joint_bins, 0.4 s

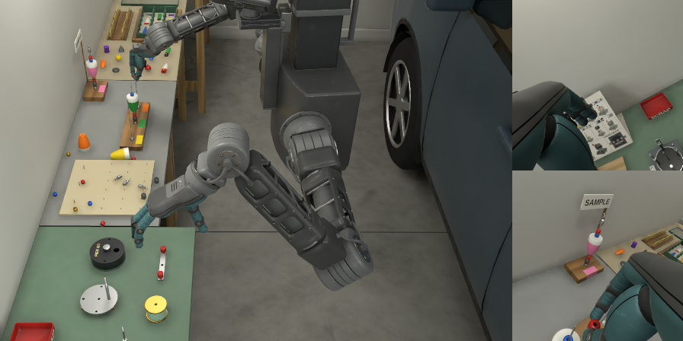R joints 59 95 -72 114 48 -67 104, 476 -558 222, 22 10 -97, 39 -92 0, 3, tips 16 33 124, 16 58 125, 7 44 70, -10 41 62. L joints -10 85 60 104 90 -104 10, 382 529 551, 0 0 -100, -100 0 0, 96, tips 15 12 123, 21 -106 124, 4 -106 125, -13 -107 122. Torso joints 456. Base. Camera 375 1339 1389, -14 -75 -65, -99 15 4

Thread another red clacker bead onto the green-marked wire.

127 116 129 121 124 124 130 0 128 128 128 128 128 128 128 128 128 128 128 128 128 128 128 128 128 128 128 255 128 128 128 128 128 128 128 128 128 128 128 128 128 128 128 128
